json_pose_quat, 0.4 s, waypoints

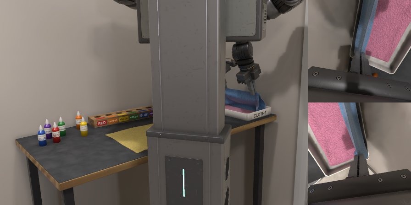R 579 -102 108, 31 -20 -93, 78 -50 37, 2. L 672 47 107, 32 -20 -93, -78 50 -37, 2. Base. Camera -951 -246 425, 90 37 -23, 37 -93 -4
{"right": {"position": [0.579, -0.102, 0.108], "rotation": [0.168, 0.860, 0.474, 0.090], "gripper": 0.002}, "left": {"position": [0.672, 0.047, 0.107], "rotation": [0.092, -0.473, 0.860, -0.167], "gripper": 0.002}, "base": [0.000, 0.000, 0.000]}

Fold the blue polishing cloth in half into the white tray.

{"right": {"position": [0.558, -0.089, 0.088], "rotation": [0.166, 0.858, 0.476, 0.093], "gripper": 0.000}, "left": {"position": [0.651, 0.060, 0.087], "rotation": [0.092, -0.478, 0.858, -0.165], "gripper": 0.000}}
